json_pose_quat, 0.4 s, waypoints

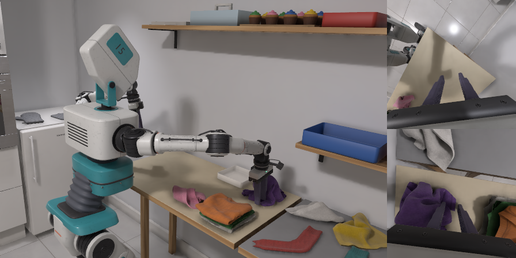R 538 -513 806, 12 0 -99, -99 -3 -12, 38. L 411 219 989, 14 -14 -98, 72 69 0, 45. Base. Camera -644 -1196 1514, 70 66 -28, 70 -72 4
{"right": {"position": [0.538, -0.513, 0.806], "rotation": [0.042, -0.716, 0.696, -0.044], "gripper": 0.038}, "left": {"position": [0.411, 0.219, 0.989], "rotation": [0.093, 0.389, 0.916, -0.037], "gripper": 0.045}, "base": [0.000, 0.000, 0.000]}

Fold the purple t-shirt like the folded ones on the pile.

{"right": {"position": [0.542, -0.511, 0.792], "rotation": [0.043, -0.717, 0.694, -0.046]}, "left": {"position": [0.412, 0.219, 0.988], "rotation": [0.094, 0.389, 0.916, -0.038]}}
